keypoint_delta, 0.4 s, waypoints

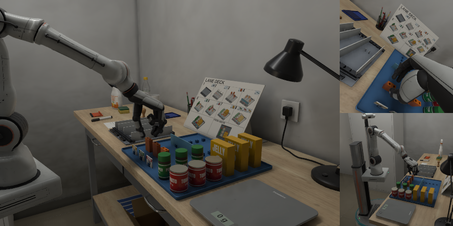R -94 338 1072, -1 100 0, 87 1 50, 31, tips 22 41 176, 33 93 178, 8 93 178, -14 57 94, -30 55 84. Base. Camera 423, 0 23 97, 100 2 0

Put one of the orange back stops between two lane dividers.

R500527502496500498504500502t500500500m500500500r500500499l500500500 B500500500
